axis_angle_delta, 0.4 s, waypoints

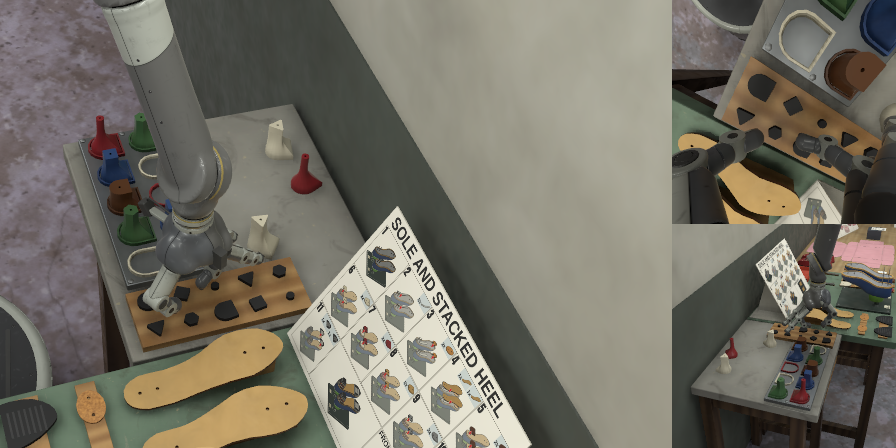R 547 -281 58, 0 0 -100, 77 63 0, 39, tips 0 -37 162, 30 125 157, 0 25 160, -30 122 159. Base. Camera 401 -1342 1437, 22 64 -74, 97 -20 12

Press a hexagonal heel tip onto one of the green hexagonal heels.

position: 0.0 -1.8 -0.9; rotation: 0.02 0.02 1.00 2.8; gripper: 2.6; thumb: 0.0 1.1 -0.4; index: 0.0 0.0 0.0; middle: 0.0 -0.2 0.0; ring: 0.0 0.2 -0.2
